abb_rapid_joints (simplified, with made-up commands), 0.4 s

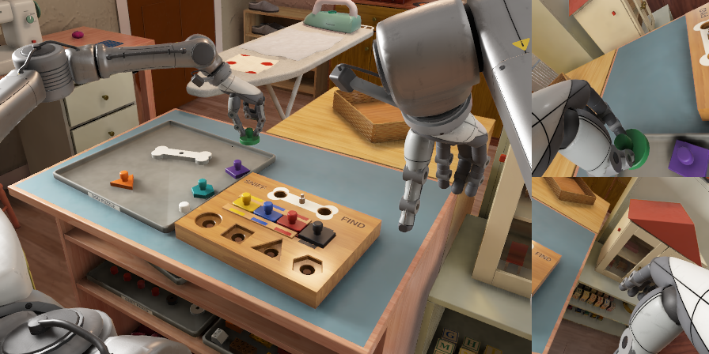R joints 90 92 -54 108 -87 85 -140, 529 -321 291, 0 0 -100, 100 0 0, 104, tips 9 -10 133, 25 112 135, 7 113 135, -11 113 131. L joints 82 62 -72 76 108 -53 -19, 790 288 98, 4 -4 -100, -69 73 -5, 7, tips 16 -35 134, 17 -67 134, 7 -48 70, -11 -45 63. Torso joints 542. Camera 33 -536 611, 61 61 -50, 71 -70 1
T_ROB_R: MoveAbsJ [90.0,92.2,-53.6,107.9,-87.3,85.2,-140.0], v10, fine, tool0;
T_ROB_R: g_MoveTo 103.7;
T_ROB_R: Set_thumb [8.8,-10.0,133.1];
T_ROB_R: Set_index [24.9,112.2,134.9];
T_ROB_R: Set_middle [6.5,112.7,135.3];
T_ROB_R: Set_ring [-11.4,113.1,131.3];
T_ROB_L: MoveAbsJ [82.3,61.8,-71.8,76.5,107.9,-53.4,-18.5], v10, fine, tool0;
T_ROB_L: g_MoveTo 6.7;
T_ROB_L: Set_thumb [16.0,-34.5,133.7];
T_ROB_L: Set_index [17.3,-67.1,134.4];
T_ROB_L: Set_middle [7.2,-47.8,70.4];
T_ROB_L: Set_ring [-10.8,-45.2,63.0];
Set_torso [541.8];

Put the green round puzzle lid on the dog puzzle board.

T_ROB_R: MoveAbsJ [90.0,92.1,-53.6,107.9,-87.3,85.2,-140.0], v10, fine, tool0;
T_ROB_L: MoveAbsJ [85.2,71.3,-76.1,102.3,99.1,-47.4,2.5], v300, fine, tool0;
T_ROB_L: g_MoveTo 0.0;
T_ROB_L: Set_thumb [16.0,-39.6,132.7];
T_ROB_L: Set_index [16.9,-62.1,134.2];
T_ROB_L: Set_middle [7.2,-47.9,71.0];
T_ROB_L: Set_ring [-10.7,-44.4,63.7];
